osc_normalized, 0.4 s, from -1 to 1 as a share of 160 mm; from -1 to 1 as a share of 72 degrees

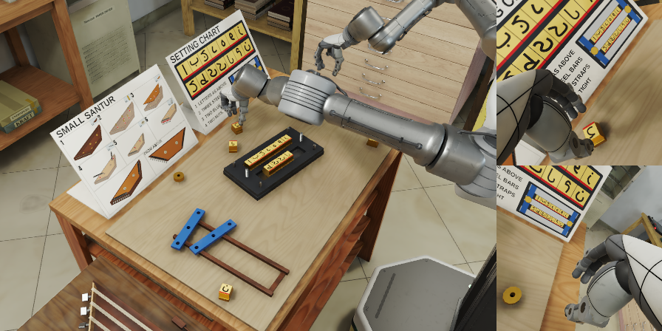R 623 -257 963, 0 0 -100, 96 -29 0, 40, tips 14 23 134, 26 79 135, 7 79 135, -11 43 71. L 805 40 892, 0 1 -100, -88 48 1, 41, tips 14 -22 134, 25 -79 135, 7 -79 135, -11 -43 71. Base. Camera 163 1063 1843, 36 -62 -70, -86 -50 0

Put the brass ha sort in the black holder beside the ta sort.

[0.000, 0.000, 0.000, 0.000, 0.000, 0.000, 0.22, 0.000, 0.000, 0.000, 0.000, 0.000, 0.000, 0.000, 0.000, 0.000, 0.000, 0.000, 0.000, 0.001, 0.008, 0.000, 0.000, 0.000, 0.000, 0.22, 0.000, 0.000, 0.000, 0.000, 0.000, 0.000, 0.000, 0.000, 0.000, 0.000, 0.000, 0.000, 0.000, 0.000, 0.000]
